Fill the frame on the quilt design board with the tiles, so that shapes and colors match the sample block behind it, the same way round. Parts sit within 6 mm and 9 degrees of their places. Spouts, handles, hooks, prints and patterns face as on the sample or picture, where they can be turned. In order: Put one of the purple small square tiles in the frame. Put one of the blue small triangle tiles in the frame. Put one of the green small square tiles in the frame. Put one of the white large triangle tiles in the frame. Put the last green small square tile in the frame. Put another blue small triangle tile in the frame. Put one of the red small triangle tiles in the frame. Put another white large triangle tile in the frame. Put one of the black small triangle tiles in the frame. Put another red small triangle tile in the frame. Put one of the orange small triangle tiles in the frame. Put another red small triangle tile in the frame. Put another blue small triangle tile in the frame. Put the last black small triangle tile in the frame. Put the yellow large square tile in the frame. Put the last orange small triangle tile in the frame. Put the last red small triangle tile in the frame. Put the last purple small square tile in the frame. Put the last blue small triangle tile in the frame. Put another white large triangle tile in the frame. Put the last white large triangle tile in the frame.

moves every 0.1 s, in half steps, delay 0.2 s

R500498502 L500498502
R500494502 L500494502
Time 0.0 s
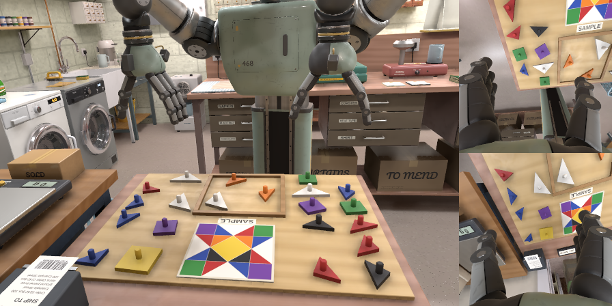C521 R453544431500600500594500467126t500425645i523574647m500574647r477574647e424457499 L551548421501600500406500533126t500576645i523426647m500426647r477426647e619457446

R500484502e501486496 L500484502e497486496
R501470504e501470496 L500470502e495470497
R501456504e502460498 L501456504e496458499
R499446504e504456499 L501446504e496456501
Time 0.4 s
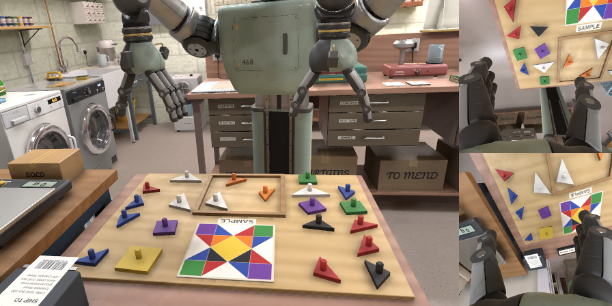C521 R453541431500600501594500467126t500425645i523574647m500574647r477574647e424455499 L551545421501600501406500533126t500576645i523426647m500426647r477426647e619455446

R500448502e504458497 L498448502e496456501
R500456502e503460495 L498456502e496460499
R500460502e503462495 L500460502e497462496
R500460502e501462496 L500460502e497460496
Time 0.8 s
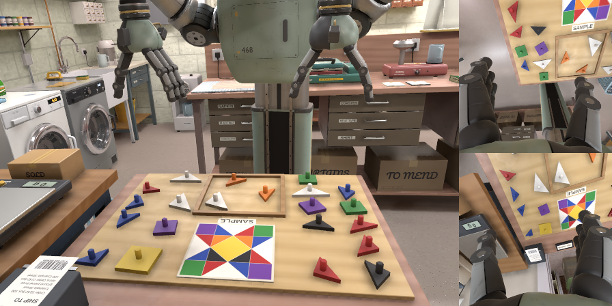C521 R453530431500600500594500467126t500425645i523574647m500574647r477574647e425444500 L551534421500600501406500533126t500576645i523426647m500426647r477426647e619444447

R500458502e501462496 L500458502e497460496
R499460504e501460496 L501458504e497460496
R501458504e501460496 L501458504e497458496
R501456504e501460496 L500456502e495458497
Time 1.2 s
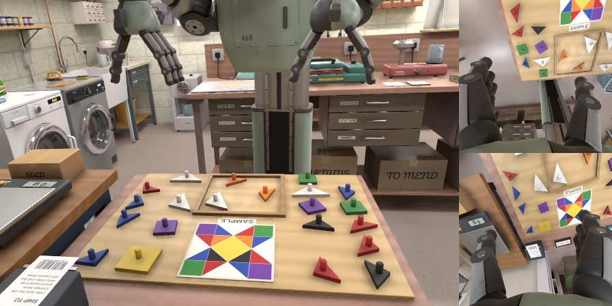C521 R453522431500600501594500467126t500425645i523574647m500574647r477574647e424437499 L551526421501600501406500533126t500576645i523426647m500426647r477426647e619437446

R500460502e501460496 L500460502e495458497
R500472502e499466494 L500472502e495464493
R500488502
L498496502
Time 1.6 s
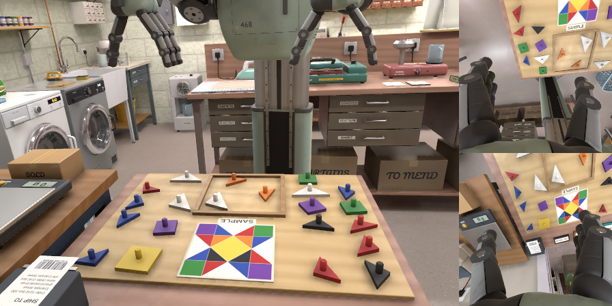C521 R453514431500600500594500467126t500425645i523574647m500574647r477574647e424428499 L551517421501600501406500533126t500576645i523426647m500426647r477426647e619428446

hold
hold
hold
B500500501
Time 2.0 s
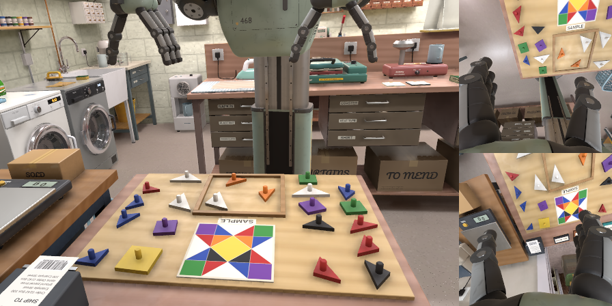C521 R453513431500600501594500467126t500425645i523574647m500574647r477574647e424426499 L551517421501600501406500533126t500576645i523426647m500426647r477426647e619426446

B504495510
B512486526
B519477542
B522474548
